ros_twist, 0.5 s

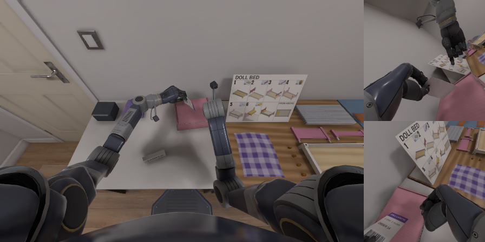R 532 -139 949, 52 38 -76, 19 -93 -33, 0, tips 21 44 80, 17 48 125, 6 44 74, -10 40 66, -22 39 60. L 605 -13 969, 40 -69 -60, -8 63 -77, 0, tips 15 -41 124, 24 -52 125, 7 -51 125, -10 -43 56, -22 -42 51. Base. Head 0 56. Camera 105 0 1487, 56 0 -83, 0 -100 0

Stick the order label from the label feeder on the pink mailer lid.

right_twist: {linear: {x: 0.013, y: -0.011, z: -0.005}, angular: {x: 0.00, y: 0.00, z: 0.03}}
right_gripper: {position: 0.000}
right_thumb: {thumb_x: 0.000, thumb_y: 0.000, thumb_z: 0.000}
right_index: {index_x: 0.000, index_y: 0.000, index_z: 0.000}
right_middle: {middle_x: 0.000, middle_y: 0.000, middle_z: 0.000}
right_ring: {ring_x: 0.000, ring_y: 0.000, ring_z: 0.000}
right_little: {little_x: 0.000, little_y: 0.000, little_z: 0.000}
left_twist: {linear: {x: 0.004, y: -0.018, z: -0.001}, angular: {x: 0.00, y: 0.00, z: 0.00}}
left_gripper: {position: 0.000}
left_thumb: {thumb_x: 0.000, thumb_y: 0.000, thumb_z: 0.000}
left_index: {index_x: 0.000, index_y: 0.000, index_z: 0.000}
left_middle: {middle_x: 0.000, middle_y: 0.000, middle_z: 0.000}
left_ring: {ring_x: 0.000, ring_y: 0.000, ring_z: 0.000}
left_little: {little_x: 0.000, little_y: 0.000, little_z: 0.000}
cmd_vel: {linear: {x: 0.000, y: 0.000}, angular: {z: 0.000}}
head: {pan: 0.00, tilt: 0.00}
